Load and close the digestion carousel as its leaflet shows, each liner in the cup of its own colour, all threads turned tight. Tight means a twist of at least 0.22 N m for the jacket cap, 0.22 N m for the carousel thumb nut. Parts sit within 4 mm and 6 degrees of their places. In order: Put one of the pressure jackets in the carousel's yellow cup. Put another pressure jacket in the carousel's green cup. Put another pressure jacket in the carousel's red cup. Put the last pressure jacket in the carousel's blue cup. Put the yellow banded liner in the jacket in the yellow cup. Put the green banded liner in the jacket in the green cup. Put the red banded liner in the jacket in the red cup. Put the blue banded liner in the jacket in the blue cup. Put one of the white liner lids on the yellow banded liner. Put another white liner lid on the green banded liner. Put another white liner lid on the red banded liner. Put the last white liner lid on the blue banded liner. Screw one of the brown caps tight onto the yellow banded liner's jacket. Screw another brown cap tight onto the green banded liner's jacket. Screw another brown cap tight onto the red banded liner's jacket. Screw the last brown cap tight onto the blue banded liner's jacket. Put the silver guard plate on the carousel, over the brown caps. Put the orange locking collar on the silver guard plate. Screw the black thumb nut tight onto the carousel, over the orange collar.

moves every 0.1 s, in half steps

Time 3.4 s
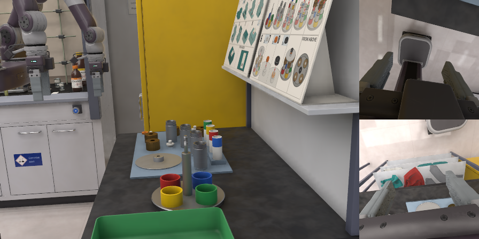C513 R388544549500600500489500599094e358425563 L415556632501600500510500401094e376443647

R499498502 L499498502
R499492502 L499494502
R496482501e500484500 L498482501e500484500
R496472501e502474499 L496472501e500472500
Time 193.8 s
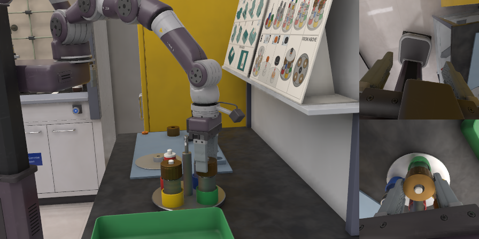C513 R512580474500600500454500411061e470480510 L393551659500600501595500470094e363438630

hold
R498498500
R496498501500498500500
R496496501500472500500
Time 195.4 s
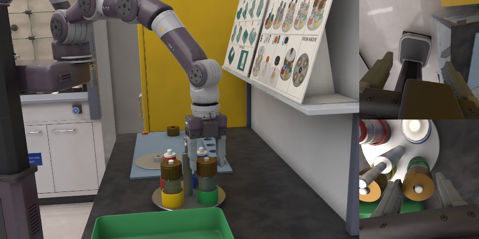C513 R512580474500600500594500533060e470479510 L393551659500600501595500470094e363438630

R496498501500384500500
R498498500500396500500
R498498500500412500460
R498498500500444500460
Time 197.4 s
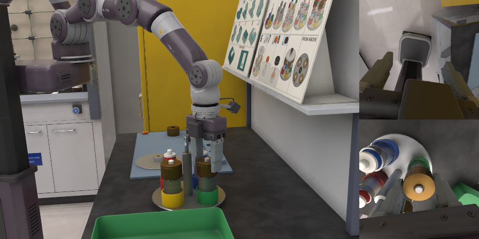C513 R512580474499600503563502422052e470482509 L393552659500600501595500470094e363438630

R498502482509554504500
R499504486503554503500
R499504488498552502500e503510493 Le502500498
R499504488498538502500e501504496
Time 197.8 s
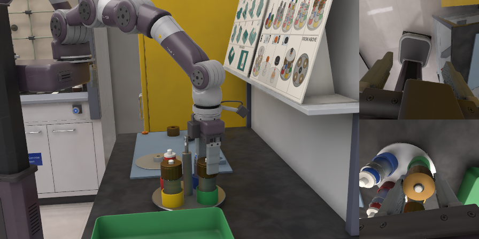C513 R512580473498600508530508405053e470486507 L393552660501600500595500470094e363438630

hold
hold
hold
R503504495491504498500
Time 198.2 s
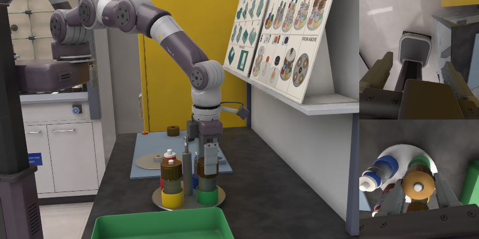C513 R511580473498600509523509403052e470486507 L393552660501600500595500470094e363438630

R502502502487502497500
R501500506487500497500
R500498508489500496510
hold
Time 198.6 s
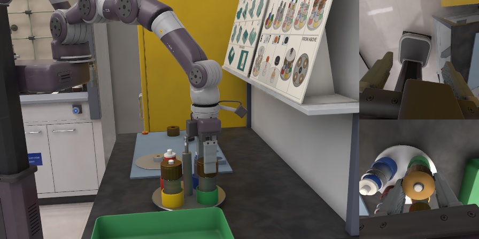C513 R511580474500600500521500402052e471480509 L393552659500600501595500470094e363439630

hold
hold
R497492503
R497468503
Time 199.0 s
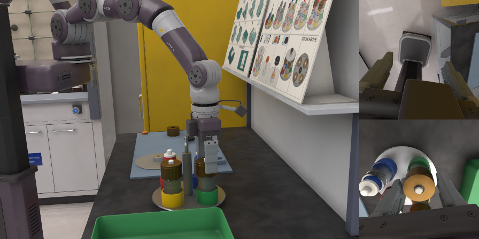C513 R512580474500600500522500402062e471478509 L393551659500600501595500470094e363438630

R498440500
R498412500
R499402506500498500511
R500426537500486502500
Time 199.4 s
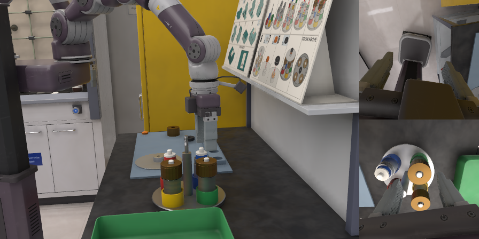C513 R512563475501600499522499402073e468465512 L393551659500600501595500470094e363438630

R501462571500474502500
R502494596500468502500
R505512607502464502500
R503518612502460500500
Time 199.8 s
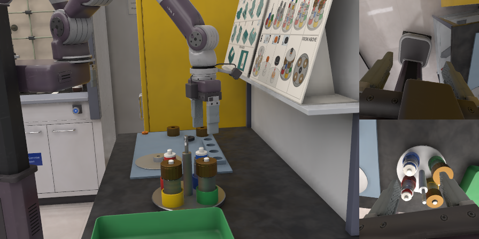C513 R513560493500600499543499410073e470456522 L393552659500600501595500470094e363438630

R501520612502460500500
R501520612502460500500
R503520610500462500500
R503520610500462500500
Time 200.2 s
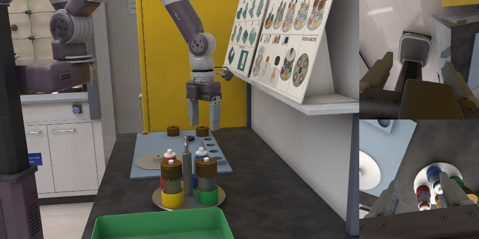C513 R514565517500600499567499426073e474453534 L393552659500600501595500470094e363438630

R503520612502460502500
R503522612502460502500
R503522610502462500500
R503520610502462500500
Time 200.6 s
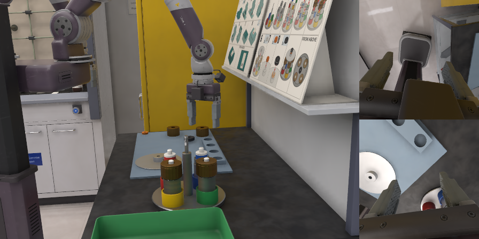C513 R515570541500600499586500448073e478454548 L393552659500600501595500470094e363438630

R501520610502460500500
R501522610502460500500
R503522610502462500500
R505520609502462500500
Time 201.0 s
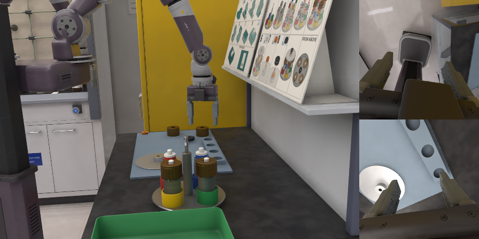C513 R516575565500600499597500475073e480458564 L393552659500600501595500470094e363438630

R505520609502460500500
R503520610502460500500
R503522610502462500500
R503522610504462499500
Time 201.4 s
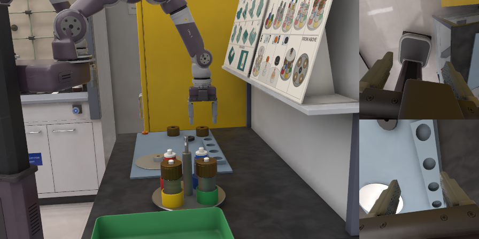C513 R517580589500600498600500504073e481464579 L393552659500600501595500470094e363438630

R503520610504460499500
R503520610502460500500
R505522609502460500500
R503522610502462500500
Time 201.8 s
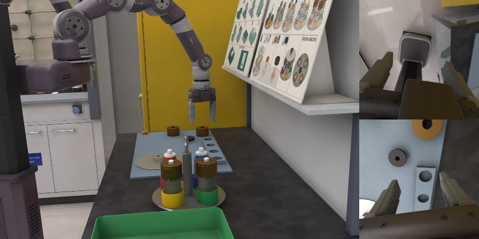C513 R518585613500600499594501533073e479473594 L393552659500600501595500470094e363438630

R502520606502462500500
R503516589502468498500
R502512567502476498500
R500506537504486499500
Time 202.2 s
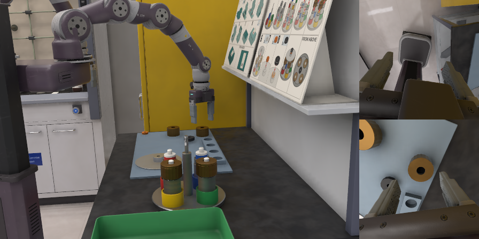C513 R519588632500600498584501554073e477484604 L393552660500600501595500470094e363438630

hold
hold
hold
R498520498
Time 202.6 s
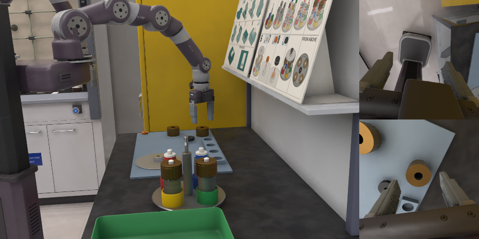C513 R519589634500600500583500556073e477485604 L393552659500600501595500470094e363438630

R495542497
R495550497
R498542498500500498500
R498524498
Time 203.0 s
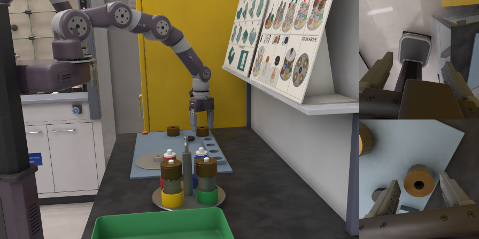C513 R519599633500600500583500555073e477494605 L393552660500600500595500470094e363438630

R498506498
hold
R498498498500500500460
R498498498500500500460
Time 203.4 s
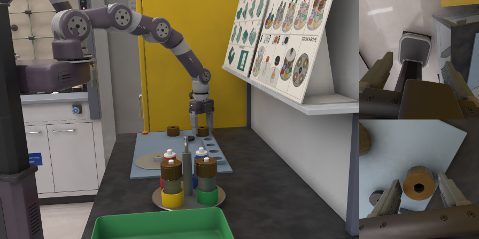C513 R519600633500600500583500555052e477496605 L393552659500600501595500470094e363438630

R498498498500500500460
R498498498500500500490
R498498498502500500490
R498498498500500500490
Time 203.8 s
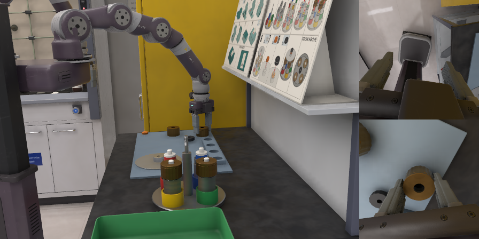C513 R519600633500600500583500555052e477495604 L393552659500600500595500470094e363438630

R498498498500500500500
hold
hold
hold
hold
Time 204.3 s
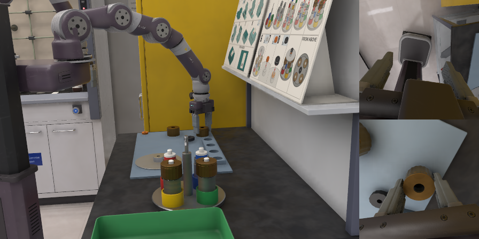C513 R519600633500600500583500555052e477495604 L393552659500600500595500470094e363438630

R497472497500498500500
R496448489500492500500
R489440457500472500500
R479448423500452500500
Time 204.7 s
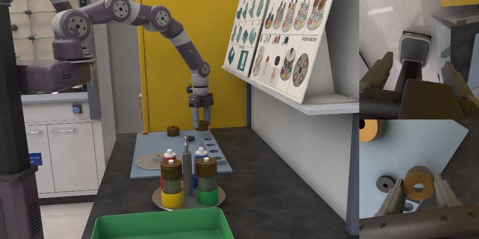C513 R518591627501600500574499567052e477485603 L393552660500600500595500470094e363438630

R475458403500438500500
R474470397498434502500
R474476397498434502500
R474476397498434502500
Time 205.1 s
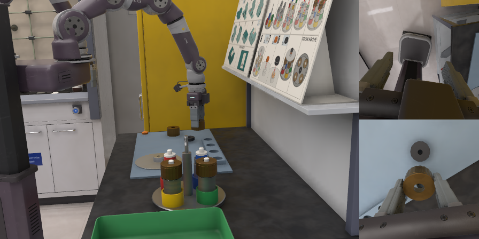C513 R513586606501600501534499594052e478471592 L393552659500600500595500470094e363438630

R474474397498432500500
R474474397498432500500
R474474397498434500500
R474476395498434500500
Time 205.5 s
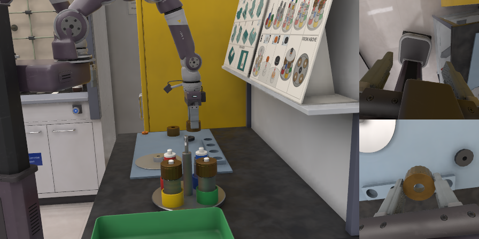C513 R508581584501600500484500599052e478462578 L393552659500600500595500470094e363438630

R474476395500432500500
R474476397500432502500
R474474397498432500500
R474476397498434500500
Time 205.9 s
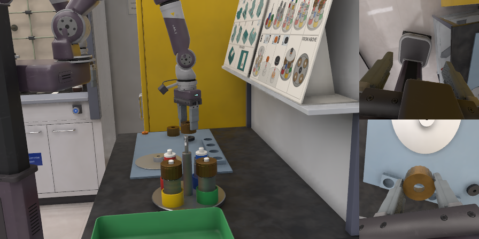C513 R503577561501600501438500579052e477455563 L393552659500600500595500470094e363438630

R474476397498434500500
R476476397498432500500
R476476397498432500500
R474476397498434500500
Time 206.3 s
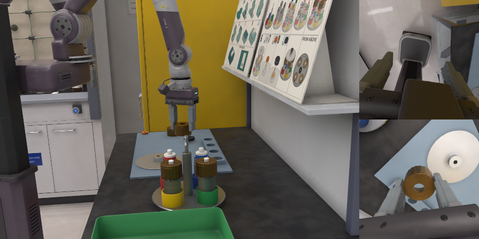C513 R498572539500600501408500539052e473451547 L393552659500600500595500470094e363438630

R474476397498434500500
R476476397498432500500
R476476397500432500500
R475476395500432498500
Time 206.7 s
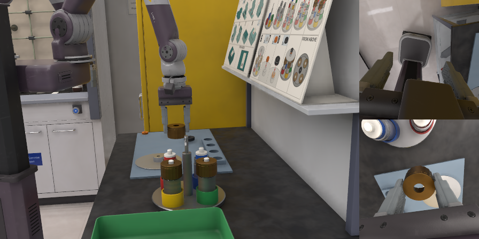C513 R493568517500600501401500490052e466448533 L393552659500600500595500470094e363438630

R475480395498434498500
R476484399498436500500
R480492416498446500500
R487498437498458500500
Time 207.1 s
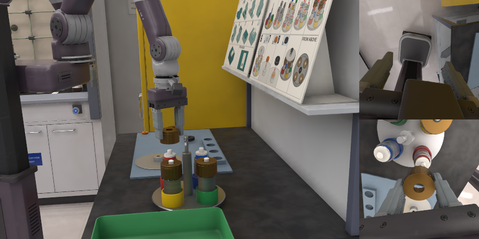C513 R488566498500600501414500449052e461449521 L393551659500600501595500470094e363438630

R492500465498476500500
R496498489
hold
hold
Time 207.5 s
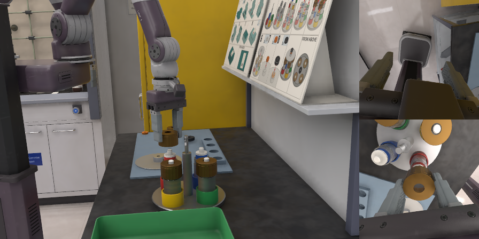C513 R488566495500600500418500443052e460450519 L393552659500600501595500470094e363438630

hold
hold
R500518498
R501538496
R502544498
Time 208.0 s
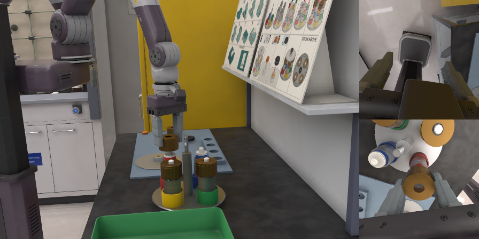C513 R488571495500600500418500443052e461454517 L393552659500600501595500470094e363438630

R500536498500500498500
R498528500
R498518500
hold
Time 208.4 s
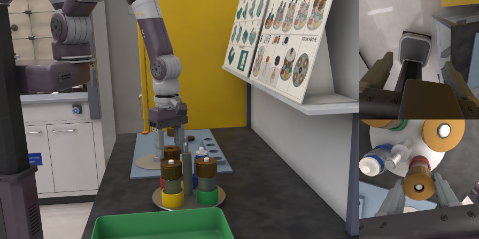C513 R488578494500600500418500443052e463459516 L393551659500600501595500470094e363438630

R498500500
hold
hold
R500500500500534500500
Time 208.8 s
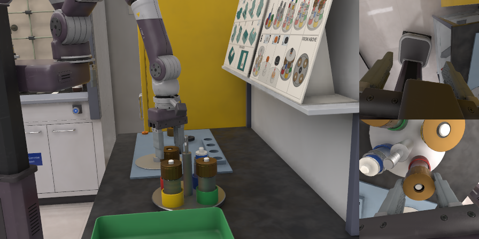C513 R488578494500600500418500443052e463459516 L393552659500600501595500470094e363438630

R498500500500570500500
R498500500500594500500
R498500500500608500500
R500500500500614500500
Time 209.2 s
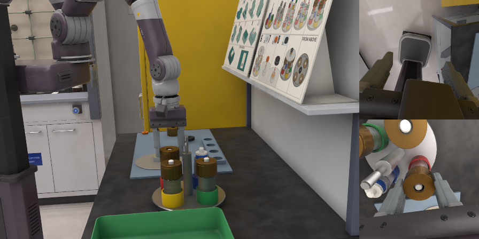C513 R488578494501600499400501505052e463459516 L393552659500600501595500470094e363438630

R500500500502614500500
R498500500502614500500
R498500500502614500500
R498500500500614500500
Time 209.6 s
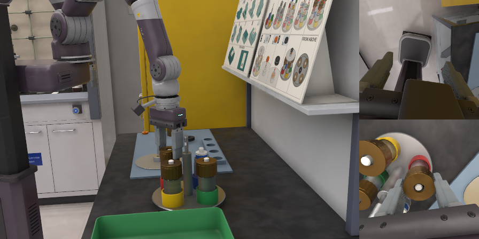C513 R488578494500600500438501579052e463459516 L393552659500600501595500470094e363438630

R498500500500616500500
R498500500502616500500
R498500500502614500500
R498500500502614500500e507500492 Le500500498
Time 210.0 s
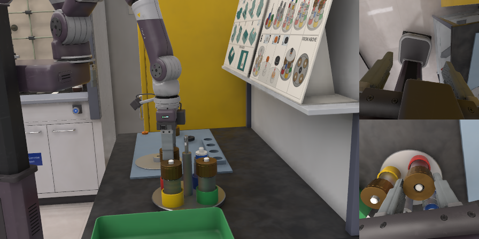C513 R488578494500600500520501598052e463460516 L393552659500600501595500470094e363438630

R498500500500614500500
R498500500500616498500
R498500500500614498500
R500500500500614498500
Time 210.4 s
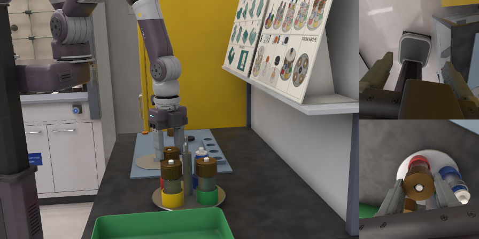C513 R488578494500600500588500548052e464459515 L393552659500600501595500470094e363439630

R500500502500614498500
R500500502500614498500
R500500500500616498500
R500500500500616498500
